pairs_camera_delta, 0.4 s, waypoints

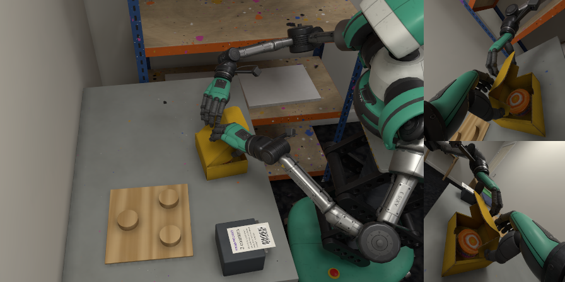R 18 -63 1394, -17 93 31, -19 28 -94, 56, tips 14 11 124, 21 82 125, 4 82 126, -13 82 122, -27 84 109. L 47 10 1320, -36 38 85, 58 80 -11, 55, tips 15 -11 125, 21 -82 125, 4 -82 125, -12 -82 122, -27 -85 110. Base. Camera 1068, 0 -70 -71

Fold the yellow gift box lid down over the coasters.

R: position x=+8 y=+5 z=+37 rotation rx=+3.8 ry=-4.7 rz=+5.8 grip=-1 thumb thumb_x=+1 thumb_y=+2 thumb_z=+1 index index_x=+0 index_y=+0 index_z=+1 middle middle_x=+0 middle_y=-1 middle_z=+0 ring ring_x=+0 ring_y=+0 ring_z=-1 little little_x=+0 little_y=+0 little_z=+0 | L: position x=+17 y=+32 z=+10 rotation rx=-7.0 ry=-3.2 rz=+2.6 grip=-1 thumb thumb_x=+0 thumb_y=+0 thumb_z=-1 index index_x=+0 index_y=+0 index_z=+0 middle middle_x=+0 middle_y=+0 middle_z=+0 ring ring_x=+0 ring_y=+1 ring_z=+0 little little_x=+0 little_y=+0 little_z=+0 | base forward=+0 left=+0 turn_left=+0.0
